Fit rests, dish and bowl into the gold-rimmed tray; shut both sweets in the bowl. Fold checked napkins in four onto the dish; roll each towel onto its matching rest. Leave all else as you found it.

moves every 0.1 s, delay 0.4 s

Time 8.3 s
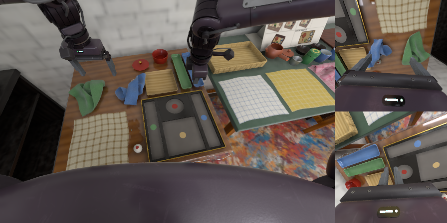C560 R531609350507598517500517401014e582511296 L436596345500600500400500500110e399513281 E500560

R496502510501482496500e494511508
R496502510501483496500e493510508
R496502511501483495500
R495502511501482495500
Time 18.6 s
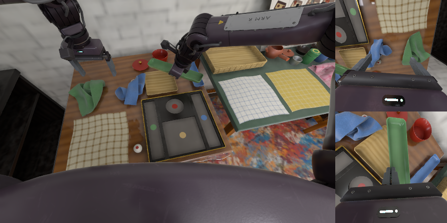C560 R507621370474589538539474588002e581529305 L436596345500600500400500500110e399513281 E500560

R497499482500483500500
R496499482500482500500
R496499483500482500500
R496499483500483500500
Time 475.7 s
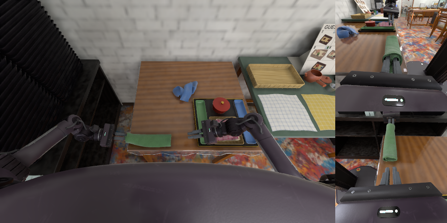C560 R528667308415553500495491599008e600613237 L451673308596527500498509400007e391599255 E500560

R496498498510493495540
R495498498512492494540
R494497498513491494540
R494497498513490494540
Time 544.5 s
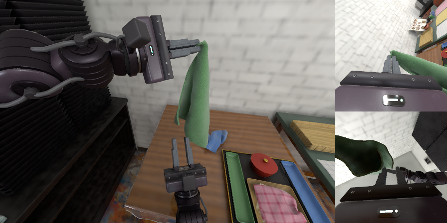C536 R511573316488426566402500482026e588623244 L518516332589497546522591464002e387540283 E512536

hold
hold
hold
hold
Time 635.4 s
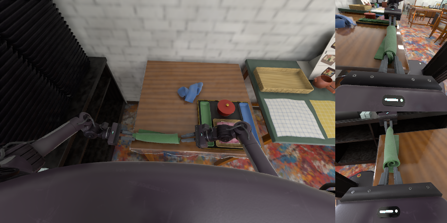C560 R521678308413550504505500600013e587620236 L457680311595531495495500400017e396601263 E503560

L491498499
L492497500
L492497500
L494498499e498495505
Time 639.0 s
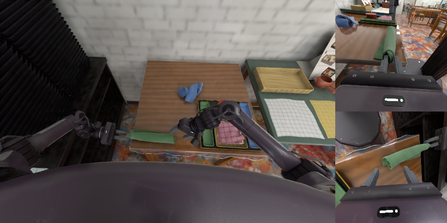C560 R514664308450586502416450520070e602608254 L449679311595531495495500400017e394598266 E503560

R495498499507484495500e496489523
R494499499507484495500e495488523
R494500499506484494500e492489523
R494500500506484494500e490487525
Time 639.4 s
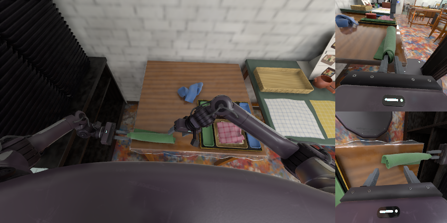C560 R512662309458591502410458493070e602603264 L449679311595531495495500400017e394598266 E503560

R494501500505483494500e489487524
R494501500505483494500e488486524
R494501499505483495500e487486522
R494501499505484495500e487484523 L501499499
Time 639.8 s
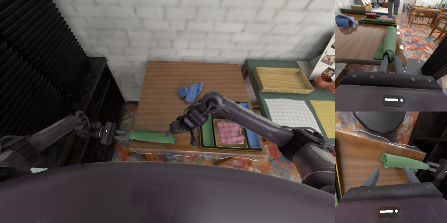C560 R509662309465594502411468467070e600598274 L449679311595531495495500400017e394598266 E503560

R494500500504484494500e485480525
R494500500504483494500e482481523
R494501500503483494500e481486519
R494501499503483495500e480485518
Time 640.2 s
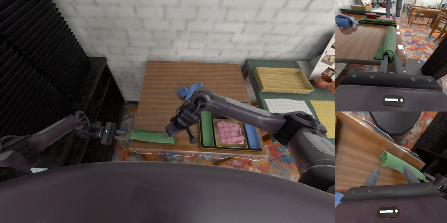C560 R506663309473596501421478443070e596592284 L449679311595531495495500400017e395598266 E503560

R494500499503483495500e480483518
R494500500502483494500e477481518
R494501500502482494500e476484515
R494504500502482495500e478490511
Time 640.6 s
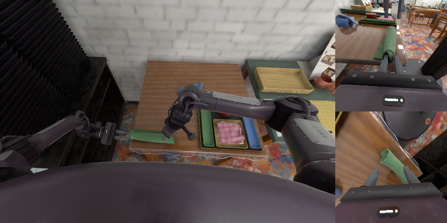C560 R503664309482598500437489423070e588585293 L449679311595531495495500400017e395598266 E503560

R494508499501483495500
R494510500501483496500
R493512500501482496500
R494516499501483496500
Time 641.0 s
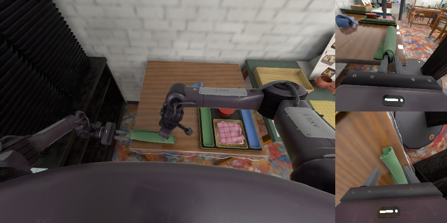C560 R500665309491600500462497408070e577576302 L449679311595531495495500400017e395598266 E503560

R495519499500486497500
R498523499500492498500
R500524499
R500520499
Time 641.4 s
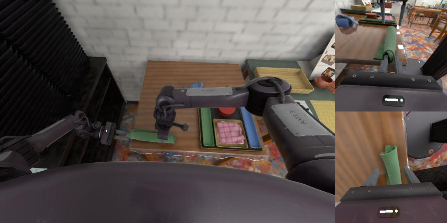C560 R497669310497600500485499401070e570576303 L449678311595531495495500400017e394598266 E503560

R501514499
R501506499
R501501499
hold
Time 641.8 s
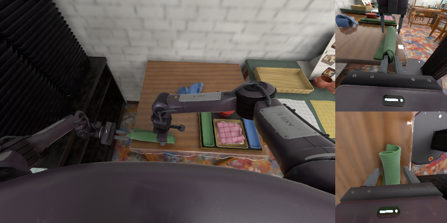C560 R496680310500600499495499400070e564580302 L449679311595531495495500400017e395598266 E503560

hold
R501499499500499500460
R501499499500499500460
R500499499500500500460
R500500499500500500461
hold
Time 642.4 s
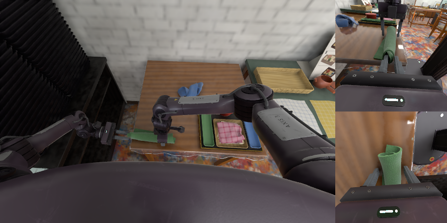C560 R496682310500600500495500400070e563582302 L449679311595531495495500400017e395598266 E503560

hold
R501499499
hold
hold
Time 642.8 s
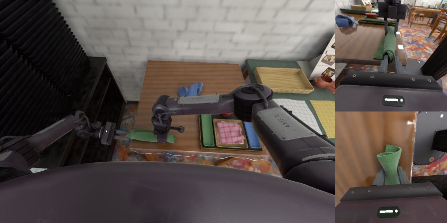C560 R496683310500600499496499400031e563582302 L449679311595531495495500400017e395598266 E503560

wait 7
R501500499501500500497
hold
hold
hold
R501499499500500500497
hold
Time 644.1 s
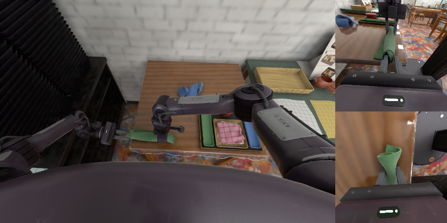C560 R496682310500600500496500400026e563582302 L449679311595531495495500400017e395598266 E503560

R501500499500500500497
hold
R501501500500500500497
hold
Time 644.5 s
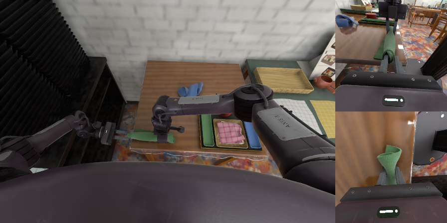C560 R496682310500600500496500400021e563582302 L449679311595531495495500400017e395598266 E503560

R500500499500500500497
hold
R501500499500500501497
hold
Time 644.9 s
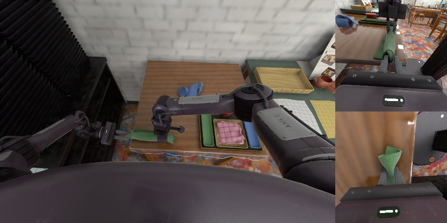C560 R496682310500600500496500400017e563582302 L449679311595531495495500400017e395598266 E503560

hold
hold
hold
hold
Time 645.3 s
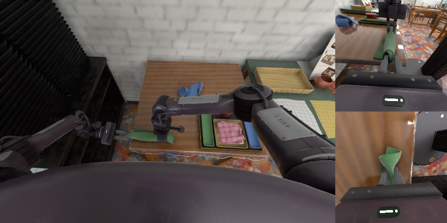C560 R496682310500600500496500400014e563582302 L449679311595531495495500400017e395598266 E503560

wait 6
L499499499500500500497
L497499499
L495498499
L493498498
L492499498
L493499499
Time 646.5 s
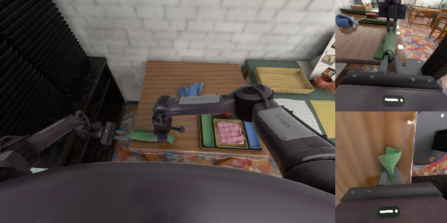C560 R496682310499600500496500400014e563582302 L449679311595531495494500400017e395598266 E503560

L494499499e499494507
L494499498e498493505
L495498498e500496505
L496498499
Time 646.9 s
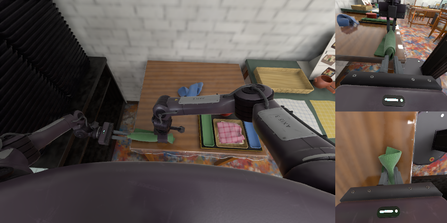C560 R496682310499600500496500400014e563582302 L445679311595531495495500400014e395597268 E503560

hold
hold
hold
hold
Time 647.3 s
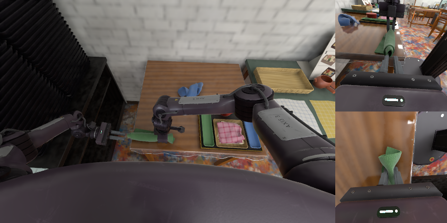C560 R496683310499600500496500400014e563582302 L442679311595531495495500400014e394595270 E503560

hold
L503498498
hold
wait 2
L501496498504501502540
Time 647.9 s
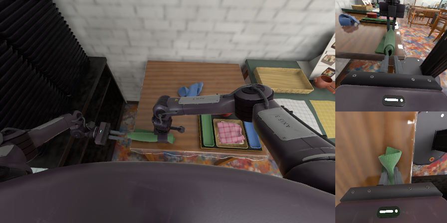C560 R496683310499600500496500400014e563582302 L442679311595531495495500400014e394594270 E503560

L501493498508503503540
L500490498512504504540
L500488499515505505540
L500487499516506506537
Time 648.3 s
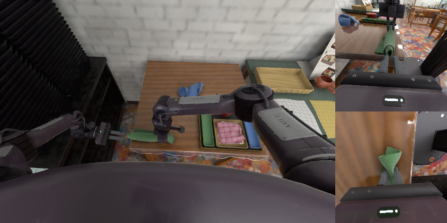C560 R496683309499600500496500400014e563582301 L442678310595532495494503400014e393594268 E503560

L500487500516507506500
L500487500516507506500
L500487500515508506500
L500487499515508506500
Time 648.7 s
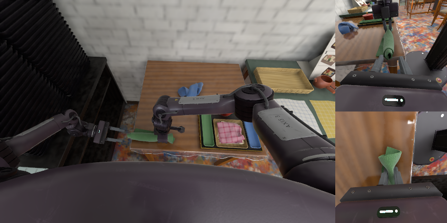C560 R496682310500600500496500400014e563582302 L442674311592539495487520403051e388591262 E503560

L501488499515508506500
L502491498515509506500
L503492500515509506500
L504494500514509506500
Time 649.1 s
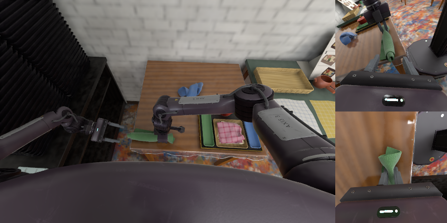C560 R496683310499600500496500400014e563582302 L441669311587548495473540412066e382585256 E503560

L505495499514510506500
L506495499514510507500
L505495499513510507500
L505495499513511506500
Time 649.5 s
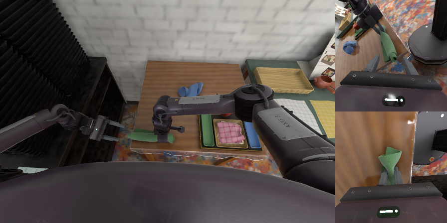C560 R496683310499600500496500400014e563582302 L442665311582557496458555428066e378578253 E503560

L505495499512511506500
L505495499512512507500
L505496499512512507500
L505496500512512507500
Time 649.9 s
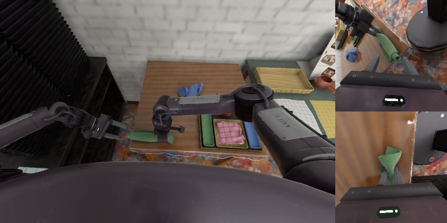C560 R496683310499600500496500400014e563582302 L444664311575566496442563448066e377574252 E503560

L505495500512512507500
L505495499511513506500
L505495499510513506500
L505495499510513507500
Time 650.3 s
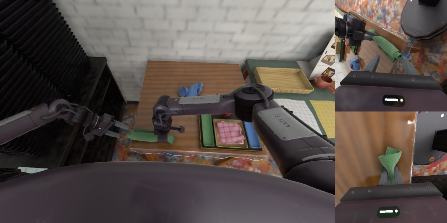C560 R496683310499600500496500400014e563582302 L446662311567574496428564472066e376572253 E503560

L505495499510514507500
L505496499510514507500
L505497500509514507500
L506498499509515506500
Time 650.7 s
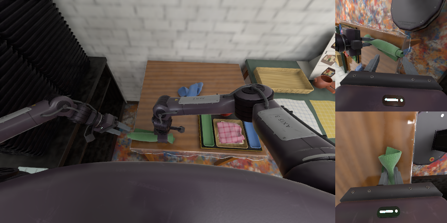C560 R496683310500600500496500400014e563582302 L448660311559581497419559497066e376571254 E503560

L506500500509515506500
L506501499508515506500
L506501499507515506500
L507501499507515506500e506506512
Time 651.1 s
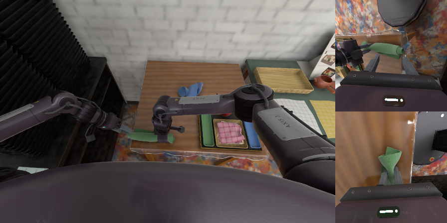C560 R496682310499600500496500400014e563582302 L450659311549587498416548524066e376571255 E503560

L506501500507516506500
L506501500507516506500
L506502499507516506500
L507502499506516507500
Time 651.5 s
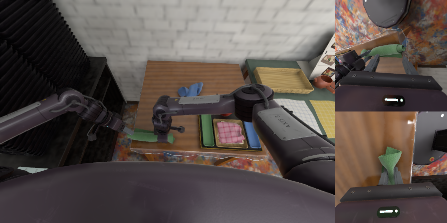C560 R496683310500600500496500400014e563582302 L452660311541591498420537548066e378574258 E503560

L507501499505516507500
L506501499505516506500
L506501500505516506500
L506501499504516506500
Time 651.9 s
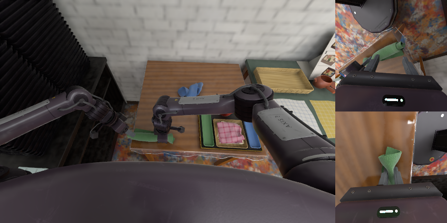C560 R496683310499600500496500400014e563582302 L454661312532595498432524570066e380577263 E503560

L506501500504516506500e510503516
L506502499504517506500e509497519
L506503499503517507500e510495522
L506506499503517507500e512495523
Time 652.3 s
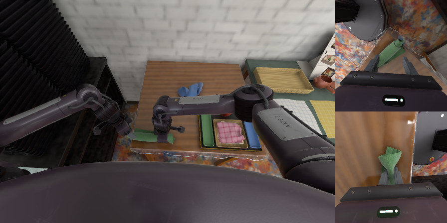C560 R496683310499600500496500400014e563582302 L457661312522597499450512586066e384581268 E503560

L507509500502517506500e513498521
L506512500502517506500e514499520
L506514500502516506500e515501518
L506517499501515505500e516506514
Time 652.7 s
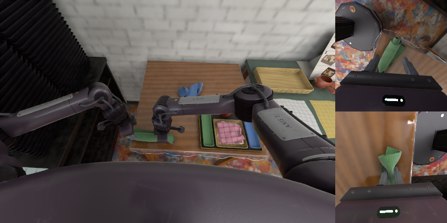C560 R496683310500600500496500400014e563582302 L459663312512599499473504596066e388581275 E503560

L505520499501514505500e515509511
L502524499501508503500
L501525499500503501500
L501520498
